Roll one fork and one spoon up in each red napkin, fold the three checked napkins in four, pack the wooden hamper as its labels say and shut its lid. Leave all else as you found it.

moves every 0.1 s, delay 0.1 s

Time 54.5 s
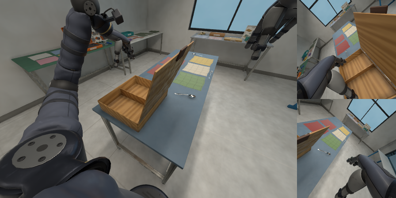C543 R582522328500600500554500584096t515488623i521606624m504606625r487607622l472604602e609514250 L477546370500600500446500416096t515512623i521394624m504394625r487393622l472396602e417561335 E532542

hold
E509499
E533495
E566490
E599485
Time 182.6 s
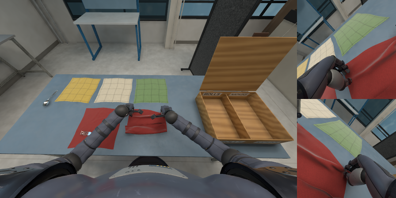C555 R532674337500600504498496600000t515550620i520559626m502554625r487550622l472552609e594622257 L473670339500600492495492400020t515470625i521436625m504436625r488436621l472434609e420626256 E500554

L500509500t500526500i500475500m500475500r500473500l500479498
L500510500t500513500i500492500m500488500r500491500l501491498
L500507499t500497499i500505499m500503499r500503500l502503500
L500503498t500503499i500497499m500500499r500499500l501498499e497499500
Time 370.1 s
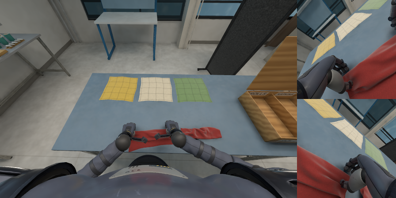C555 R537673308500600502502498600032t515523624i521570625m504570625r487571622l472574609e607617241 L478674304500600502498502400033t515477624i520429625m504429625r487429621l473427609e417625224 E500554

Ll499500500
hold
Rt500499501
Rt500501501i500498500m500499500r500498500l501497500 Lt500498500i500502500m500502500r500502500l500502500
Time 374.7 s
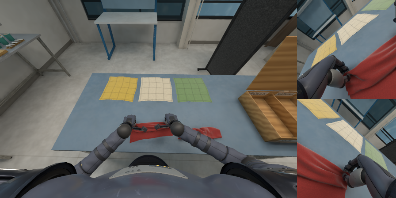C555 R538672321500600502502498600000t516542622i521556625m504555624r487552622l473554609e605618249 L478672319500600502498502400000t516457622i521444625m504446624r488450622l473448609e419628235 E500554

R500499513 L500499515499500500500
R501498510 L500499513499500500500
R501495508503500500500 L499496511501500500500
R501492506505500500500 L499494508504500500500
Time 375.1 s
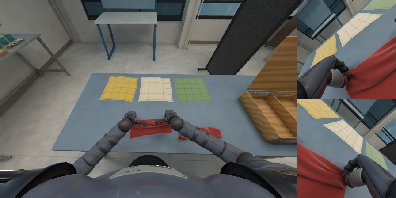C555 R538672326500600502502498600000t516542622i521556625m504555624r487552622l473554609e604618253 L478672325500600501498501400000t516457622i521444625m504446624r488450622l473448609e421628241 E500554

R501491504506500500500 L499492506506500500500
R500491501506500500500 L499491503506500500500
R500491498506500500500e504498496 L499490500506500500500
R500492496506500500500 L500491496506500500500
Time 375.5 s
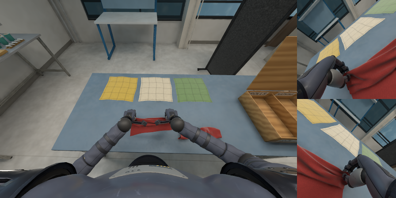C555 R538668328500599510502490599000t516542622i521556625m504555624r487552622l473554609e604618252 L478668328500600509498509400000t516457622i521444625m504446624r488450622l473448609e421628241 E500554

R500493494506500500500 L500492494506500500500
R500493492505500500500 L500493493506500500500
R500494491505500500500 L500494491506500500500e495498489
R500496492505500500500 L500495491505500500500
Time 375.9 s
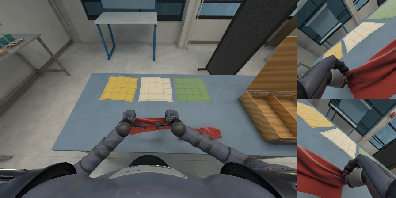C555 R538665326500598518502482598000t516542622i521556625m504555624r487552622l473554609e606617249 L478665325500598518498518402000t516457622i521444625m504446624r488450622l473448609e420628236 E500554

R500497492505500500500 L500496491505500500500
R500497491504500500500 L500496491505500500500
R500497490504500500500 L500497490504500500500
R500497491504500500500 L500498491504500500500
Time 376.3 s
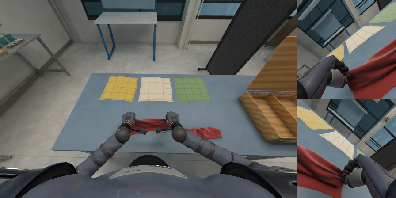C555 R538663322500597525502475597000t516542622i521556625m504555624r487552622l473554609e607617244 L478663322501597525498525403000t516457622i521444625m504446624r488450622l473448609e418627231 E500554

R500499492503500500500 L500498491504500500500
R500499493503500500500 L500499492503500500500
hold
L500500499
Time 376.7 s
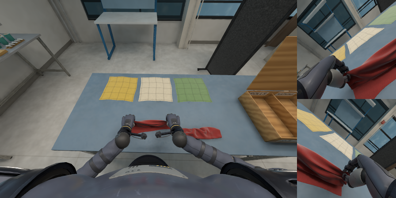C555 R538662319500596530502470596000t516542622i521556625m504555624r487552622l473554609e608617241 L478662318501596529498529404000t516457622i521444625m504447624r488450622l473448609e417626226 E500554

hold
hold
R500500498501500500500 L499500497502500500500
R500500495503500500500 L500500494503500500500
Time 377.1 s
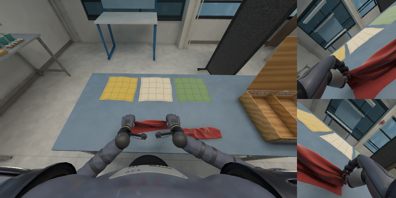C555 R538662319500595530502470595000t516542622i521556625m504555624r487552622l473554609e608617240 L478662318501595530498530405000t516457622i521444625m504447624r488450622l473448609e417626225 E500554

R500501494505500500500 L500501492504500500500
R500502493505500500500 L500501492505500500500
R500502493505500500500e500499493 L499503491506499500500
R500503492506500499500e500499492 L500503491506500500500
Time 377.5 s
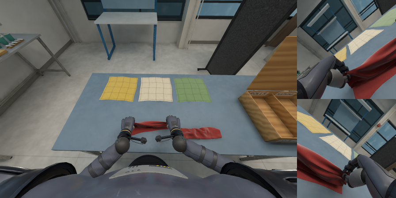C555 R538663317500593536502464593000t516542622i521556625m504555624r487552622l473554609e608617237 L477663316501593536498536407000t516457622i521444625m504447624r488450622l473448609e417625221 E500554

R500503492507501499500e499500490 L500503490507500500500
R500504491507500500500 L500504490507500500500
R500505490507500500500 L499505489507500500500
R500506490507500500500 L499505489507500500500
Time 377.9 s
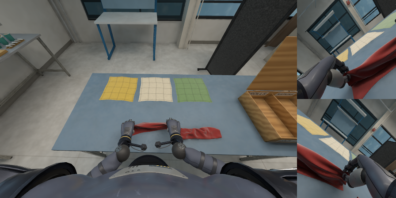C555 R538664314501589545502455589000t516542622i521556625m504555624r487552622l473554609e608617233 L477664312501589545498545411000t516457622i521444625m504447624r488450622l473448609e417623214 E500554

R500507491507500500500 L500507490507500499500
R500509491506500500500 L500509491506500500500
R500510491506500500500 L500510491505500500500
R499511492505500500500 L500511492505500500500
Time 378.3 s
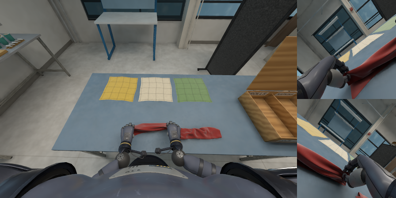C555 R538667310501584554502446584000t516542622i521556625m504555624r487552622l473554609e607617229 L477667308501584553498553416000t516457622i521444625m504447624r488450622l473448609e418621208 E500554

R499510493504500500500 L500510493505500500500
R500508494504500500500 L500508494504500500500
R500505496 L500505496
hold
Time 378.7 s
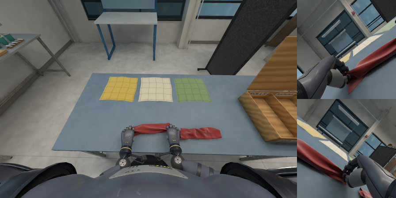C555 R538671307501581559501441581000t516542622i521556625m504555624r487552622l473554609e606618226 L477671305501581559498559419000t515457622i521444625m504447624r488450622l473448609e419621206 E500554

hold
hold
hold
hold
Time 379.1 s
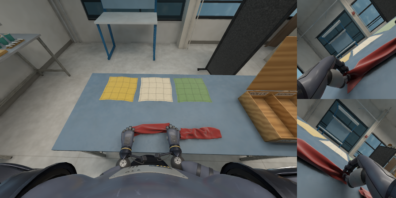C555 R538671307501581559501441581000t516542622i521556625m504555624r487552622l473554609e605618226 L477671305501581559498559419000t515457622i521444625m504447624r488450622l473448609e418621206 E500554

R500496499 L500497499
R500493498499500500500 L500493498
R501492497 L500492497499500500500
R500493496499500500500 L500493496498500500500
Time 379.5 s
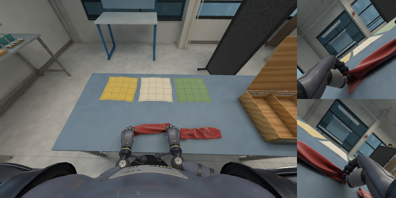C555 R538670306501581558502442581000t516542622i521556625m504555624r487552622l473554609e606617225 L477669304501581559498559419000t515457622i521444625m504447624r488450622l473448609e418620206 E500554

R500494496498500500500 L500494495498500500500
R500496495498500500500 L499496493498500500500
R500499493498500500500 L499498492498500500500
R499502492497500500500 L500501492497500500500
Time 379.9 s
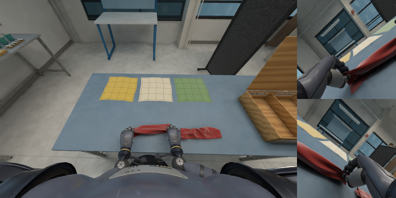C555 R538667304501583556501444583000t516542622i521556625m504555624r487552622l473554609e607616224 L477667302501583556498556417000t515457622i521444625m504447624r488450622l473448609e417619203 E500554

R500504493497500500500 L500504492497500500500
R500505494497500500500 L500505493498500500500
R500506495 L500506495498500500500
R500506497498500500500 L500507497498500500500
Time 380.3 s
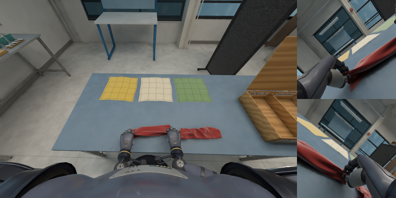C555 R538669301501585553502447585000t516542622i521556625m504555624r487552622l473554609e607616223 L477669298501585553498553415000t515457622i521444625m504447624r488450622l473448609e417618202 E500554

R500507499498500500500 L500507498498500500500
R500506500498500500500 L500506499498500500500
hold
L500501500
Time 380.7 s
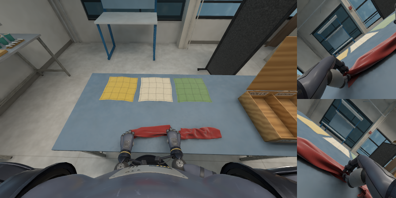C555 R538672301501586550502450586000t516542622i521556625m504555624r487552622l473554609e607616223 L477672298501586550498550414000t515457622i521444625m504446624r488450622l473448609e418618201 E500554

R500500500
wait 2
R500499499498500500500t500505499i500495499m500499500r500501500l500501500 L500499499498500500500t501495498i500506498m500501500r499498500l499498500
R500499499496500500500t500495501i500502500m500504501r500507500l499507500 L500499499496500500500t500503501i500500499m500496501r499493500l499493500
R500498499495500500500t499488502i500507500m500508501r500508499l498511500 L499498499495500500500t500512502i500493500m500490501r500489500l500488500
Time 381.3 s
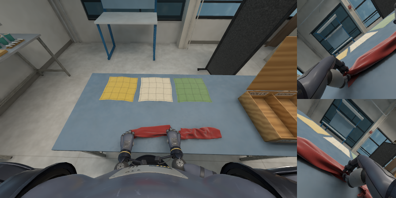C555 R538672300501587549502451587000t516542622i521556625m504555624r487553622l473555609e607616223 L477672297501587549498549413000t516457622i521444625m504446625r487448622l472447609e418618201 E500554

R500498499495500500500t499490502i500506501m500506501r500508500l500507500 L499498499495500500500t499510502i500495501m500494501r500492500l500492500
R500498499495500500500t499488502i500509501m500509501r500510500l500509500 L500498498495500500500t499513501i500489501m500490500r500490500l500491500
R500498498496500500500t500495500i500504500m500504500r500506500l501504500 L500498498495500500500t500505500i500496500m500497500r500495500l500496500
R502497497496500500500t500494500i500505500m500506500r500506500l501506500 L498497498495500500500t500507500i500494500m500494500r500493500l500493500
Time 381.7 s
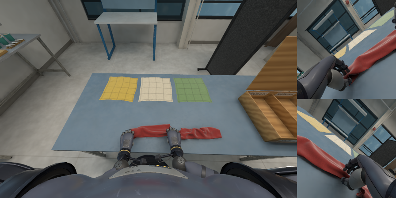C555 R538671300501590543502457590018t515531624i521563626m504563625r487563621l472565609e608616223 L477671297501590543498543410016t515469624i521437626m504437625r487438622l472436609e417618201 E500554

R504495497495500500500t500498500i500502500m500501500r500502500l501502500 L496495497495500500500t500503500i500498500m500497500r500497500l501496500
R506493498493500500500t500496500i500504500m500504500r500504500l500504500 L494493497494500500500t500505500i500496500m500495500r500495500l500495500
R508491498492500500500l500503500 L492492498493500500500
R510490499492500500500t500496500i500504500m500504500r500504500l500504500 L490490500492500500500t500504500i500496500m500497500r500496500l500496500
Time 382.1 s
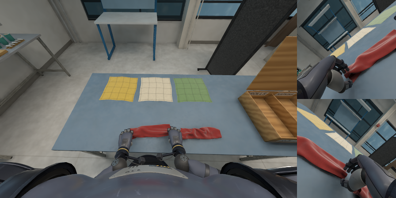C555 R540669298501594534502466594029t515525624i521569625m504569625r487569621l473571609e610614224 L475669295501594534498534406030t515475624i521431625m504431625r487430622l472429610e415617202 E500554

R511490501492500500500t500497500i500503500m500503500r500503500l500503500e514490510 L489489501492500500500t500503500i500496500m500497500r500497500l500496500
R513489503494500500500t500497500i500503500m500503500r500503500l500503500e515489511 L488489503494500500500t500503500
R514489505496500500500t500497500i500503500m500503500r500503500l500503500 L486489506496500501500t500503500i500498500m500497500r500498500l500497500
R516489509497500500500 L484489510496500500500
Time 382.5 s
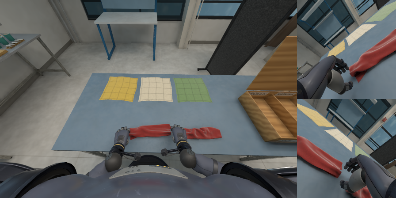C555 R544665298501597525502475597036t515522624i521572625m504573625r487573621l473575609e616610227 L471665295501597526498526403036t515479624i521427625m504427625r487427622l472425610e410616205 E500554

R517489512497500500500t501497500i500502500m500502500r500502500l500502500 L483489513496500500500t500502500i500498500m500498500r500498500l500498500
R517489515497500500500 L483489515497500500500
R517490517497500500500l500501500 L483490516498500500500m500499500r500498500
R516491516497500500500t500499500l500501500 L484491516498500500500i500499500
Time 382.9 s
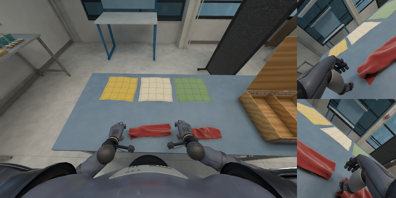C555 R552660303501598520502480598042t515518624i521575625m504575625r487576621l472577609e622604231 L463660301501598520498520402041t514481624i521425625m504425625r487425622l472422610e403614211 E500554

R513493513498500500500 L487493514498500500500
R507496508 L493496508
R503499502
hold
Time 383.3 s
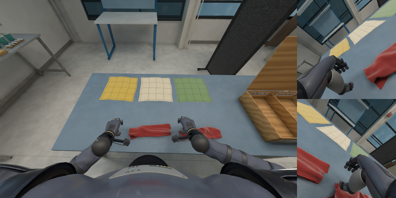C555 R557658308501598518502482598043t515518624i521575625m504576625r487576621l472578609e626600235 L459657306501598518498518402042t514481624i521424625m504424625r487424622l472422610e399613217 E500554

hold
hold
hold
R492500498499500500500t500501500 L507501499499500500500i500501500r500501500
R485501496i500499500r500499500l500499500 L514501498t501499500l500501500
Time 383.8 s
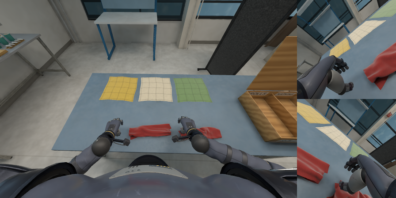C555 R557658308501598518502482598043t515518624i521575625m504576625r487576621l472578609e626599235 L459657306501598518498518402042t514481624i521424625m504424625r487424622l472422610e399613217 E500554

R481502494498500500500m500499500 L519502498499500500500m500501500
R479503494t500501500l500498500 L521504497498500501500r500501500e518513505
R478505495498500500500t500505500i500497500m500498500l500499500 L522505497498500500500t500495500i500503500m500502500
R478507494498500500500t499500500i500499500m500499500r500499500l500499500e483517504 L521506498498500500500t499500500i500501500m501500500r500502500l501501500
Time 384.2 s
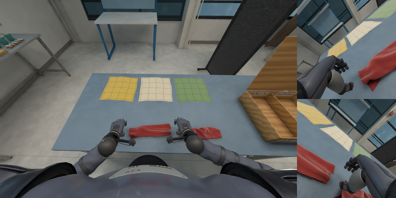C555 R549658306500599516502484599041t515519624i521574625m504575625r487575621l472577609e620606235 L466659304500599516498516401041t515481624i521425625m504425625r487425622l472423610e405618218 E500554

R480509494498500500500t500504500i500497500m500498500 L519509498497500500500t500496500i500502500m500502500
R483510495497500500500t500499500i499500500m500499500r500499500l500499500 L517511498497500500500t500501500i500501500m500501500
R486512496497500500500 L514512499498500500500i500501500
R489513497498500500500t500499500i500501500 L511513499498500500500i500499500
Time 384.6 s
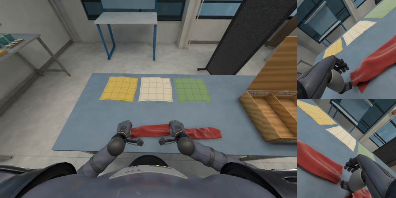C555 R541662303501599512502488599036t515522624i521572625m504573625r487574621l472576609e613613236 L474662303500599512498512401036t515478624i521428625m504427625r487426622l473424610e413623219 E500554

R493513498498500500500 L506513499498500500500i500499500
R496513499 L502513499
R499514500 L501514500499500500500
R500515500 L501515500
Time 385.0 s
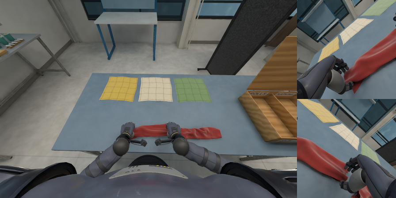C555 R537668303501600509502491600037t515521624i521573625m504573625r487574621l472576609e609616236 L477668303500600509498509400037t515479624i521427625m504427625r487426622l473424610e416624219 E500554

R500515500 L500514500
R500513500 L500513500
R500508499
hold
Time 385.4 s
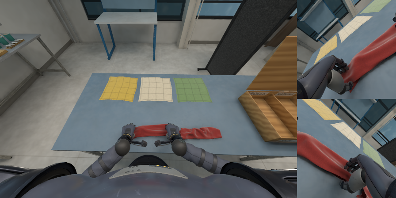C555 R537674303501600509502491600037t515521624i521573625m504573625r487574621l472576609e608617235 L478674303500600509498509400037t515479624i521427625m504427625r487426622l473424610e417624219 E500554

R501503500 L499502500
hold
hold
R500503500500500500500t501501500i500499500m500499500r500494500l500494500 Lt500499500i500501500m500501500r500505500l500505500
Rt501505499i500497499m500498499r500493500 Lt501495500i500503500m500502500r500506500l500506500
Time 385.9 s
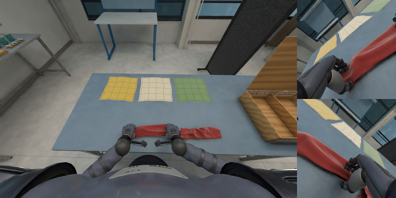C555 R537674303500600509502491600036t515522624i521573625m504573625r487574621l472575609e608617235 L478674303500600509498509400037t515479624i521427625m504427625r487427622l473424610e417625219 E500554

Rt501510498i500494499m500497499l500495500 Lt501490498i500505499m500503499
L499502500t501490498i500505499m500503499r500503500l500503500
Rt501504500i500498500 Li500505499m500503499r500502500l500503500
Rt500504500i500498500m500498500r500498500l500498500 L500501499t500496500r500502500
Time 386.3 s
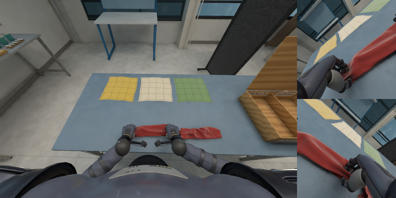C555 R537674303500600509502491600025t515529622i521568625m504570624r487567621l472569609e608617235 L477674303500600509498509400025t516470623i521431625m504430625r487433622l473430610e417624219 E500554

R501501499i500498500 Lm500502500r500502500l500502500
Rt500504500i500497500m500497500r500498500l500497500 Lt500498500i500502500m500502500r500502500l500502500
R501501499t500503500i500497500r500498500 Lt500498500i500503500m500503500r500502500l500502500
Rt500503500i500497500m500497500r500497500l501497500 Lt500498500r500502500l500503500
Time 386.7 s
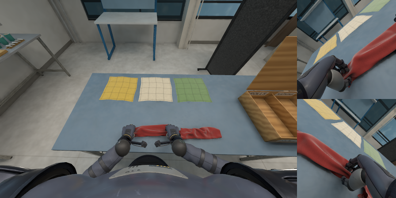C555 R537675302500600509502491600018t516533623i521565625m504567624r487565621l472567609e608617235 L477675303500600509498509400018t516466622i521435624m504433624r487435622l473433610e417624219 E500554

Rt500503499i500497499m500497500r500497500l501497500 Lt500497500i500503500m500502500r500502500
R500501500t500503499i500497499m500497500r500497500l500497500 L500501499m500502500r500502500l500502500
R500501499 Lt500497499i500503499m500503500r500502500l500502500
Rt500502500 L500501499r500503500l500502500
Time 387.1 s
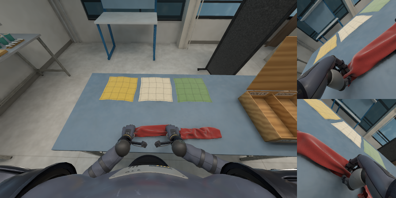C555 R538675302500600509502491600012t516536622i521562624m504564624r487562621l473563609e608617235 L477675302500600509498509400013t516464623i521437625m504435624r487438622l472436610e417624218 E500554

Ri500499500m500499500r500499500l500499500 L500501499i500503500
Ri500498500r500499500
Rt500501500m500499500r500499500l500499500 Lm500501500l500501500
Rt500502500i500498500m500498500r500498500l500499500 Lt500499500
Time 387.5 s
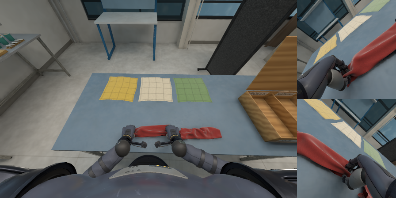C555 R537675302500600509502491600008t516538622i521560624m504563624r487560621l472562609e608617234 L478675302500600509498509400008t516462622i521440624m504437624r487441622l472438610e417624218 E500554

R500501499l500498500 L500501499m500501500r500501500l500501500
Ri500498500m500498500 Lm500501500
R500501499t500502500r500499500 L500501499t500499500i500502499l500501500
R500501499i500498500m500498500r500499500l501499500 L500501499m500501500r500501500
Rt500502500i500497500r500498500l500498500 L500501499t500499500
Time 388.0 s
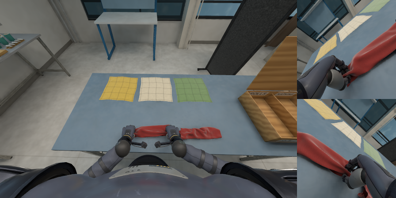C555 R537675301500600509502491600005t516540622i521559624m504561624r487558621l472560609e608617234 L478675302500600509498509400007t516461622i521440624m504438624r487441622l472439610e417624218 E500554

R500501499m500498500l500498500 L500501499i500501500
Rt500503499i500497499m500498500r500498500l500498500
Ri500497499m500497500 Ll500501500
Ri500497499 Lt500499500m500501500
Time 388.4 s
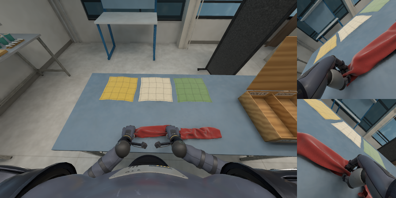C555 R537675301500600510502490600003t516540622i521558625m504560625r487556621l472558609e608617234 L478675301500600509498509400005t516460622i521441624m504439624r487442622l472440610e417624218 E500554

Rr500499500l500499500
hold
Rt500503499 Li500501500m500501501r500501500
hold
R500500499499500500500t500507498i499495498m500498499 L499499500t500495498i500504499m500502500l500501500
R501496500498500500500t501509497i499493498m500497499 L499496500499500500500t500492497i500505498m500503499r500501500
R501492501498500500500t501509497 L499492502498500500500t500492497e496500506
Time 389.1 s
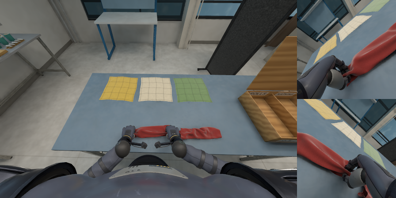C555 R537675301500600509502491600001t516542622i521557624m504558625r487555621l472556609e608617234 L477675301500600509498509400003t516459622i521442624m504441624r487443622l472441610e417624217 E500554

R501488501498500500500t501509497m500497499r500499500l500499500 L499488503498500500500i499505499
R501487501497500500500i500492498e504497507 L499487503497500500500
R500486501497500500500t501510497m501497499r500499500e503497509 L499486503497500500500t501493498m500502500r500501500l500501500
R500485502497500500500t501510496m501496499r500499500l500499500 L500485505497500500500i500506498
